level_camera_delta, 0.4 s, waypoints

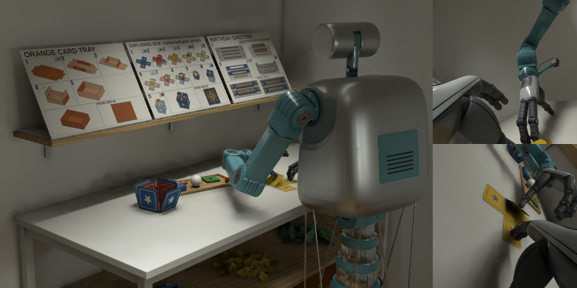R 372 735 2442, -1 98 18, -99 1 -15, 96, tips 15 -28 114, 21 122 114, 4 123 115. L 254 662 2409, 72 62 32, -44 76 -49, 78, tips 16 4 124, 21 -89 126, 4 -89 125. Base. Camera 740, 0 24 97, 100 -1 0

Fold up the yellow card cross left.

R502498500500500496500t499500500i500498501m502497502 L504521505503498495492t499492501i500500500m500500500 B500500500
